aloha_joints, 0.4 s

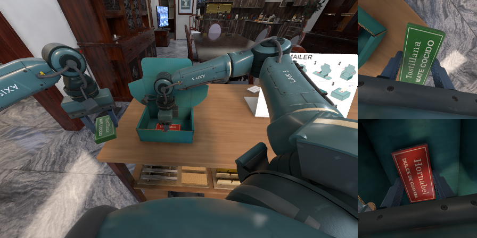R joints 108 45 -116 109 -82 75 5, 433 -199 842, -1 -1 -100, 82 -57 0, 55. L joints 93 15 -79 85 -88 101 -115, 472 17 937, 1 -1 -100, 10 100 0, 55. Torso joints 290. Base. Head -32 42. Camera 100 -44 1224, 63 -39 -67, -53 -85 0
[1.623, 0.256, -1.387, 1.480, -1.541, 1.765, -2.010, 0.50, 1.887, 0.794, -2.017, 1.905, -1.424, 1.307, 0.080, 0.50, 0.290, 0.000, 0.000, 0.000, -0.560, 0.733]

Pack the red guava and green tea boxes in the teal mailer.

[1.623, 0.256, -1.387, 1.480, -1.541, 1.765, -2.010, 0.42, 1.886, 0.793, -2.016, 1.905, -1.424, 1.308, 0.079, 0.67, 0.290, 0.000, 0.000, 0.000, -0.558, 0.733]
